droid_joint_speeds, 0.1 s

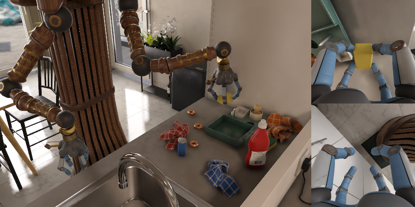R joints -40 -47 43 124 29 -87 -84, 278 -436 780, 0 0 -100, 0 100 0, 70, tips 0 -45 179, 45 0 179, 0 45 179, -45 0 179. L joints -45 54 73 93 -59 -96 -15, 731 271 1005, 7 18 -98, -92 -38 -14, 70, tips 0 47 178, 44 -1 178, 1 -43 178, -46 1 178. Torso joints 474. Base. Camera 1223 -991 1686, -54 69 -48, 80 60 -3

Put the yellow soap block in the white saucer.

[0.01, -0.01, 0.00, 0.01, 0.00, 0.00, 0.00, 0.64, 0.000, 0.000, 0.000, 0.000, 0.000, 0.000, 0.000, 0.000, 0.000, 0.000, 0.000, 0.000, 0.35, 0.39, 0.01, -0.79, -0.36, 0.26, 0.77, 0.71, 0.000, 0.000, 0.000, 0.000, 0.014, 0.000, -0.010, -0.008, 0.000, 0.000, -0.010, -0.001, -0.003, 0.000, 0.000, 0.00]
